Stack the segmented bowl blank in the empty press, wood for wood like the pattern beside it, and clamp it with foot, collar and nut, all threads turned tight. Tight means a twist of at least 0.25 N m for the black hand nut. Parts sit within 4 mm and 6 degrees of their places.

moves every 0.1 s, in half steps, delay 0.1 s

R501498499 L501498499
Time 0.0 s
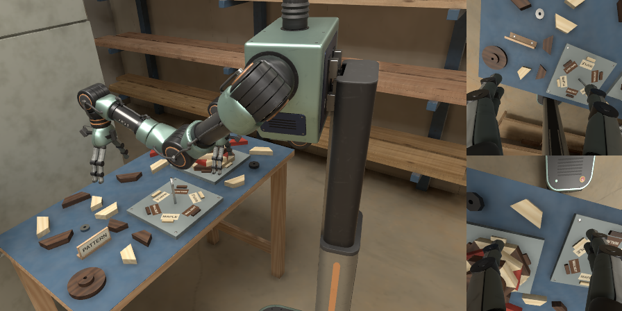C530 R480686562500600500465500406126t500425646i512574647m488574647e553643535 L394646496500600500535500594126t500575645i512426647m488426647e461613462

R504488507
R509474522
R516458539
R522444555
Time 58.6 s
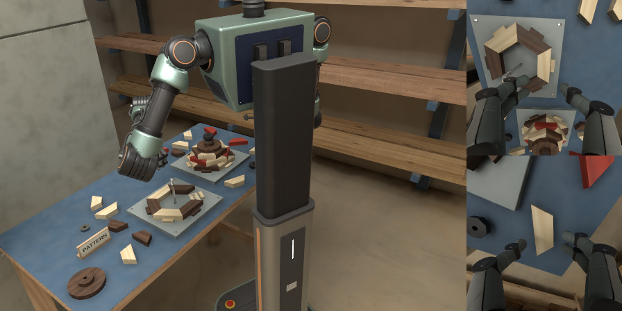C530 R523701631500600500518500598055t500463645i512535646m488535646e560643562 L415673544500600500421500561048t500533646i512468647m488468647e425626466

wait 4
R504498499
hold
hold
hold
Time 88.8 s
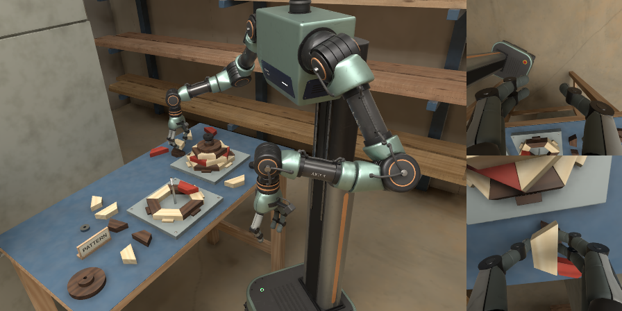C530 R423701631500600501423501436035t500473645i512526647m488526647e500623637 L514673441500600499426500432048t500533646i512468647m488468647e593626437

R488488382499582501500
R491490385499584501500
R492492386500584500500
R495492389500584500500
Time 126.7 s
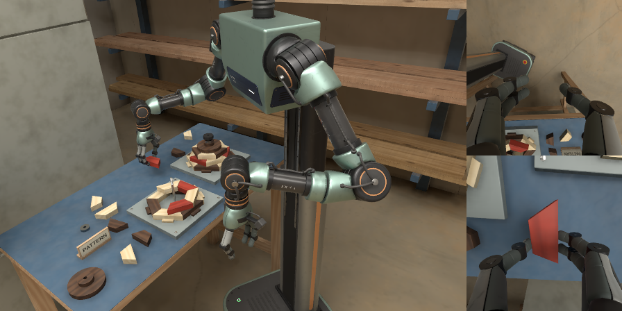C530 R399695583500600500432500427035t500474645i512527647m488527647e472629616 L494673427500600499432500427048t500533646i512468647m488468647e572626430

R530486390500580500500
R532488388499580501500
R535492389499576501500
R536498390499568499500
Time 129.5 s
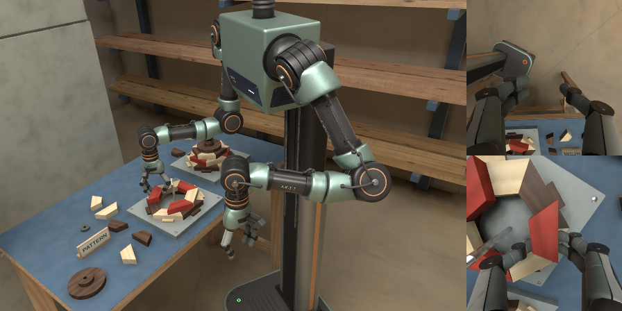C530 R415702538500600499401500513035t500474645i512527647m488527647e488643569 L494673427500600500432500427048t500533646i512468647m488468647e572626430

R504504502
hold
R501500501
hold
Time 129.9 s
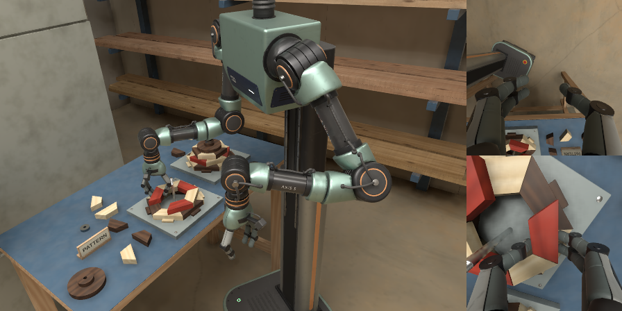C530 R415703538500600499401500513035t500474645i512527647m488527647e488643569 L494673427500600500432500427048t500533646i512468647m488468647e572626430

hold
Rt500505499i500494498m500495499
Rt500502500i500498500m500498500
Rt500499500i500501500m500501500
R501496501t500498500i500503500m500502500
R501484501t500497500i500504500m500504500
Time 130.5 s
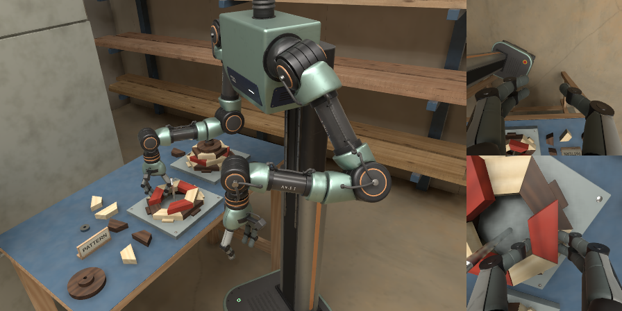C530 R415703538500600499401500513039t500472646i512528647m488528647e488643569 L494673427500600500432500427048t500533646i512468647m488468647e572626430

R501466504t500496500i500505500m500505500
R505446520i500503500m500503500
R508430542t500497500
R510422566
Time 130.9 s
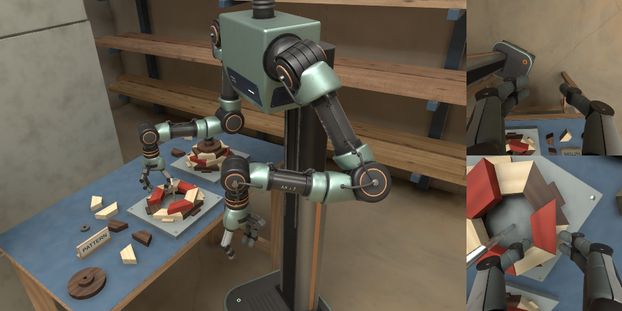C530 R416692542500600499401500513046t500468646i512532647m488532647e488643573 L494673427500600500432500427048t500533646i512468647m488468647e572626430

R512416580
R513426577500500500500t500499500
R510436566
R509456546
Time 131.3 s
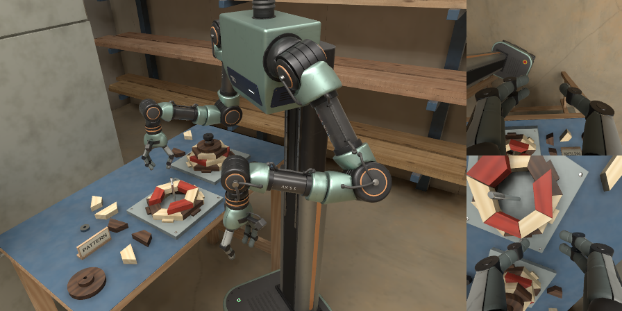C530 R418678556499600499401499513047t500467646i512532647m488532647e485641595 L494673427500600500432500427048t500533646i512468647m488468647e572626430

R506474527
R504488513
hold
R501498499
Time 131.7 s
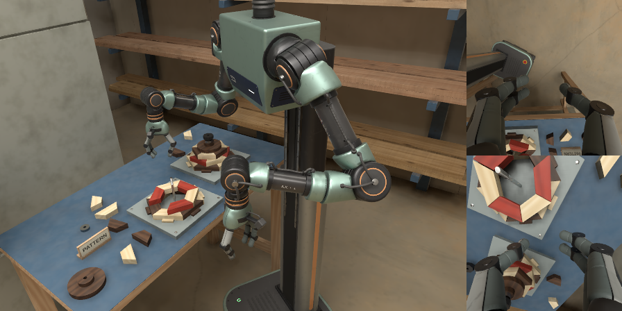C530 R419673562500600499401500513047t500467646i512532647m488532647e483638603 L494673427500600500432500427048t500533646i512468647m488468647e572626430

hold
hold
B501500495
B501500487
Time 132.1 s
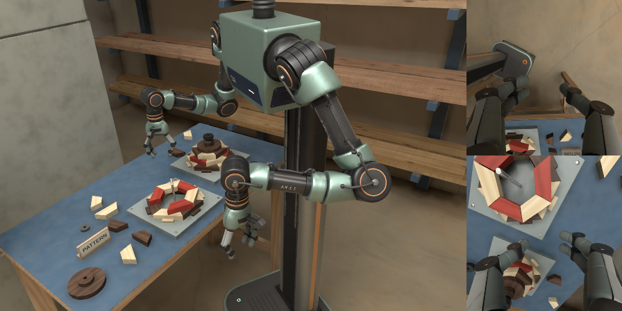C530 R419673561500600499401500513047t500467646i512532647m488532647e483638602 L494673427500600500432500427048t500533646i512468647m488468647e572626430

B502499477
B503499468
B505499460
B505499453
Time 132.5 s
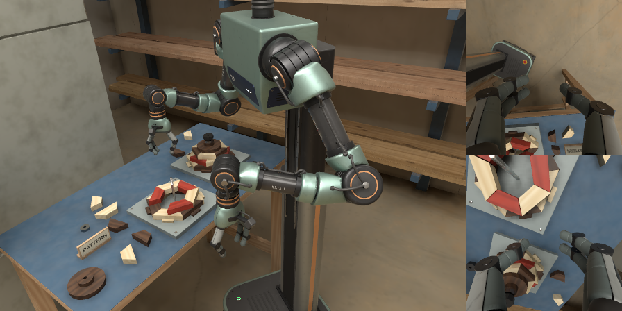C530 R421673570500600500402500521047t500467646i512532647m488532647e489638606 L485673430500600500426500432048t500533646i512468647m488468647e561626426

B506499444
B507499437
B507499432
B507498429
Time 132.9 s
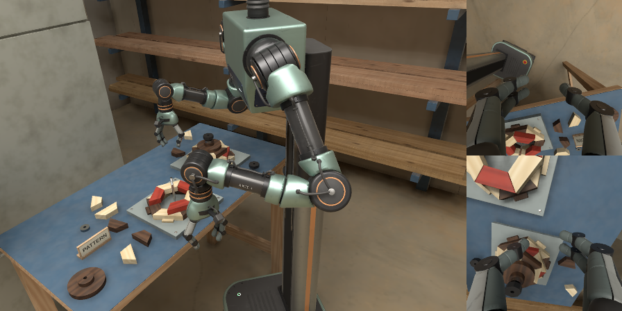C530 R427673588500600500408500538047t500467646i512532647m488532647e501638612 L466673439500600500415500447048t500533646i512468647m488468647e539626422

B508498425
B508498421
B508498420
B508498421
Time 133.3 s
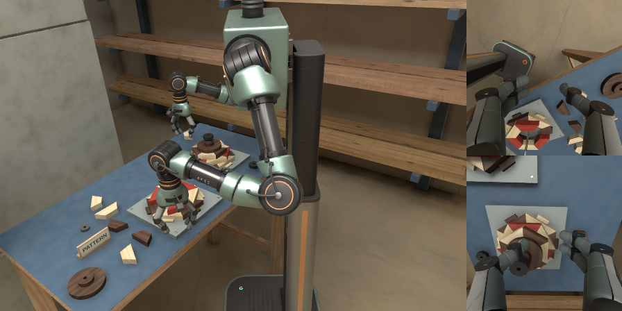C530 R441673610500600500419500559047t500467646i512532647m488532647e519638617 L443673456500600499405500468048t500533646i512468647m488468647e510626422

B508498421
B508498423
B508498425
B507499432
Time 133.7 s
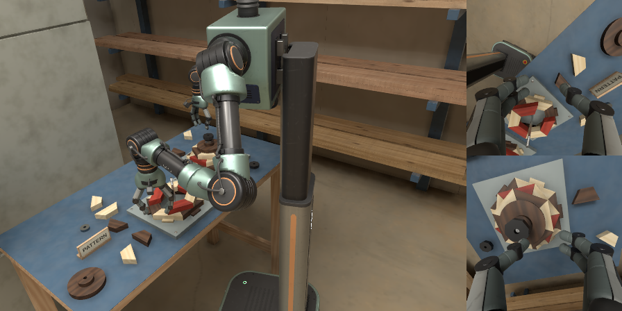C530 R460673629500600500436500576047t500467646i512532647m488532647e537638617 L425673479500600499400500491048t500533646i512468647m488468647e483626430

R503498500 B507499435
B506499443
B505498449
B504499457
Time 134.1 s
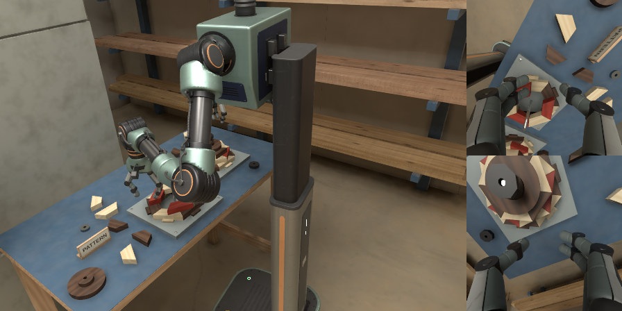C530 R478673640500600500451500587047t500467646i512532647m488532647e550638614 L415673499500600499401500510048t500533646i512468647m488468647e463626440

B504499465
B503500473
B502500483
hold
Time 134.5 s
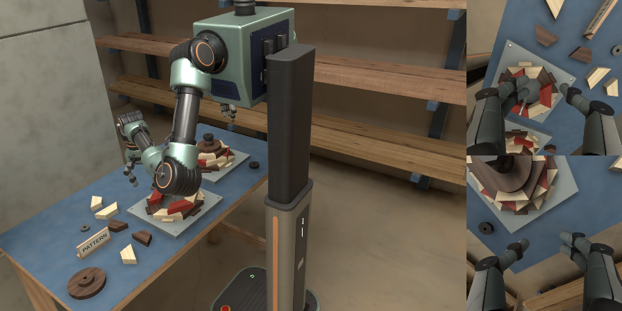C530 R488673645499600500460500592047t500467646i512532647m488532647e556638611 L412673511500600499402500520048t500533646i512468647m488468647e454626446

hold
hold
hold
hold
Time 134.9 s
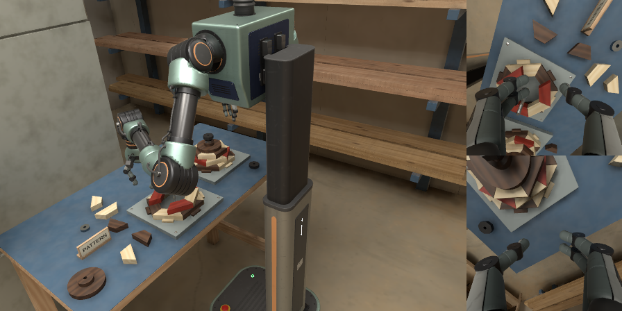C530 R488673645499600500461500592047t500467646i512532647m488532647e556638611 L411673511500600500402500521048t500533646i512468647m488468647e454626446

hold
L491506502500490500500t500503500i500496500m500496500
L478514509500474500500
L462524515500448500500t500503500
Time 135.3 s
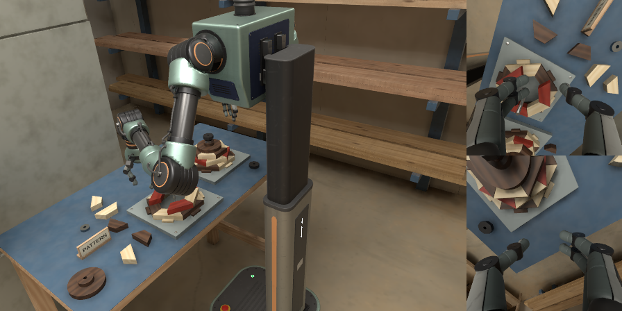C530 R488673645499600500461500592047t500467646i512532647m488532647e556638611 L410674512500600499401500515051t500534646i512466647m488467647e454628448

L452532519500424500500
L449534521500410500500
L449534521501402501500
L452532519501400501500
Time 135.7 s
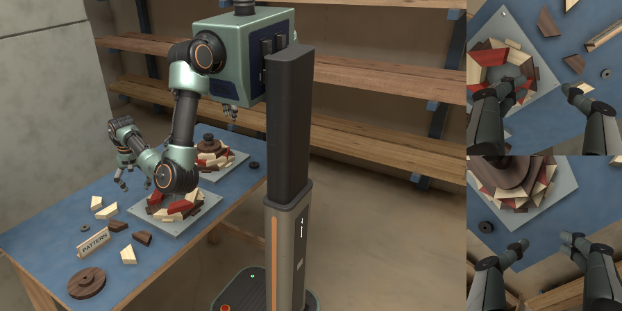C530 R488673645499600500461500592047t500467646i512532647m488532647e556638611 L399681516501600500409501458055t500536646i512464647m488465647e452634460

L454530517500398500500
L455530516499398501500
L458528516499400501500
L457528517501400501500
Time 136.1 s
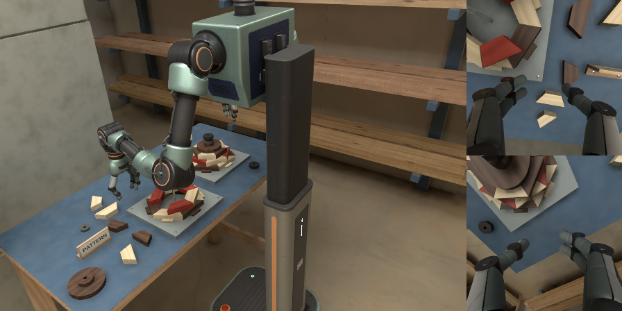C530 R488673645499600500461500592047t500467646i512532647m488532647e556638611 L389688520501600499465500406055t500536646i512464647m488465647e447637470

L455530519501400501500
L451532520499400501500
L451532520499406501500
L455530519501418501500
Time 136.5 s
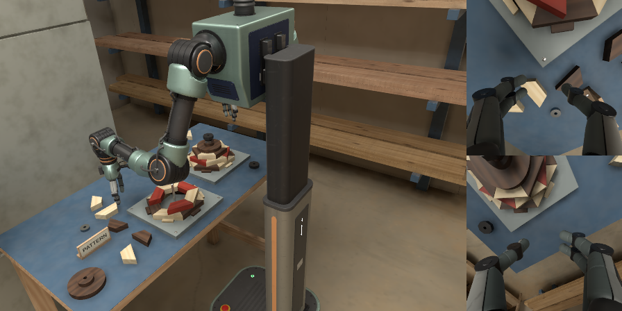C530 R488673645499600500461500592047t500467646i512532647m488532647e556638611 L378696525501600499539499408055t500536646i512464647m488465647e441638480

L460528515501436501500
L470520511500456503500
L483512508500476503500
L493504501500490500500
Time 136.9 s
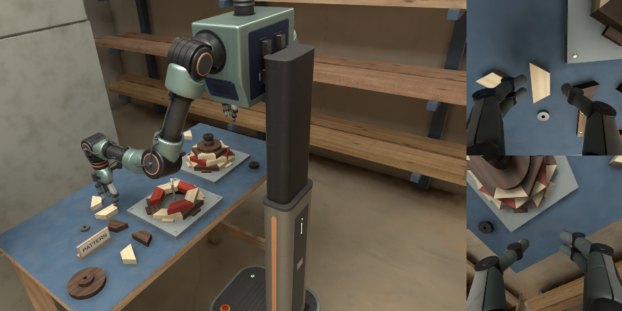C530 R488673645500600500461500592047t500467646i512532647m488532647e556638611 L370701529500600500574500433055t500536646i512464647m488465647e437637486

L499500499
L501498499
hold
hold
L501512499501500501500
